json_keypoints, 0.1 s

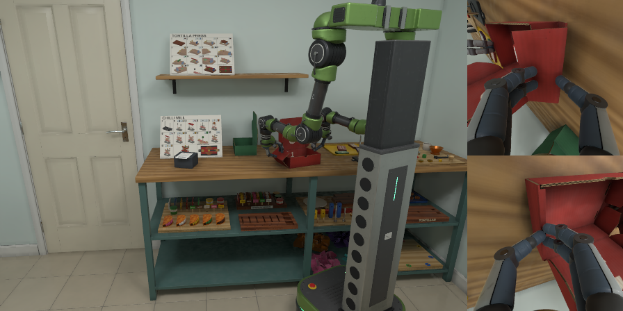R 507 -126 965, 23 35 -91, 0 93 36, 0, tips 0 -8 145, 12 5 146, -12 2 145. L 535 142 969, 7 -70 -71, 18 71 -68, 27, tips 0 25 146, 12 -21 148, -12 -18 146. Base. Camera -1032 1237 1542, 85 -43 -30, -45 -89 -1
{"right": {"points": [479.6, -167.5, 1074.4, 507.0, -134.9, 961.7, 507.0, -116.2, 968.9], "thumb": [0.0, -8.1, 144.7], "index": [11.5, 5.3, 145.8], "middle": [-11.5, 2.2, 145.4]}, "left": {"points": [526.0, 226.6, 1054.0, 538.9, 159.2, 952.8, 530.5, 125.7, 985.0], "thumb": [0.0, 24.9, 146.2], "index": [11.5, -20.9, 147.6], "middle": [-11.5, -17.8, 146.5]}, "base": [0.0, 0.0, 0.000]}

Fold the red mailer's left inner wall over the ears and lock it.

{"right": {"points": [479.8, -165.5, 1069.2, 506.6, -132.1, 956.7, 506.6, -113.5, 964.0], "thumb": [0.0, -3.8, 143.5], "index": [11.5, 2.8, 145.0], "middle": [-11.5, 0.6, 144.7]}, "left": {"points": [525.3, 217.0, 1066.6, 537.7, 149.3, 965.0, 528.5, 113.4, 1000.9], "thumb": [0.0, 25.1, 144.4], "index": [11.5, -30.2, 146.5], "middle": [-11.5, -28.8, 146.5]}}
